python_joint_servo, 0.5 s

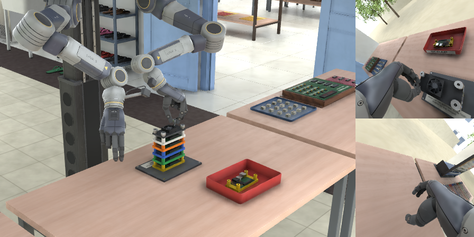R joints 48 88 -131 109 35 -72 129, 437 -279 968, 0 0 -100, 73 -68 0, 57, tips 15 11 124, 24 83 125, 7 83 125, -10 40 66, -22 39 59. L joints 6 66 -110 100 44 -109 150, 367 47 969, 1 0 -100, -66 -75 0, 8, tips 15 -34 124, 24 -56 125, 5 -57 125, -10 -43 56, -22 -42 51. Torso joints 733. Base. Camera 1613 -1261 1686, -64 68 -37, 72 69 1
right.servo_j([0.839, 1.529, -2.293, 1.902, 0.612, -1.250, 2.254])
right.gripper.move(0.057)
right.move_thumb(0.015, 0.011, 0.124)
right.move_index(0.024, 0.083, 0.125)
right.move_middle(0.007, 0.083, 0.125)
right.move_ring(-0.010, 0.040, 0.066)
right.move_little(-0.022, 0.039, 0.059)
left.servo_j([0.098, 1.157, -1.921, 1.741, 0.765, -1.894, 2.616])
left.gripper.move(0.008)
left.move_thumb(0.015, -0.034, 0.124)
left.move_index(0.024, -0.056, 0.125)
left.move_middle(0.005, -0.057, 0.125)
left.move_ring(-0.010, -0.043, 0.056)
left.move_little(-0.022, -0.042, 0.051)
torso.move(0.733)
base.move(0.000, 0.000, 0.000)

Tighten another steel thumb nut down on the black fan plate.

right.gripper.move(0.058)
right.move_thumb(0.015, 0.010, 0.124)
right.move_little(-0.021, 0.039, 0.059)
left.servo_j([0.106, 1.161, -1.953, 1.755, 0.738, -1.861, 2.585])
left.gripper.move(0.000)
left.move_thumb(0.016, -0.045, 0.121)
left.move_index(0.023, -0.051, 0.124)
left.move_middle(0.005, -0.051, 0.122)
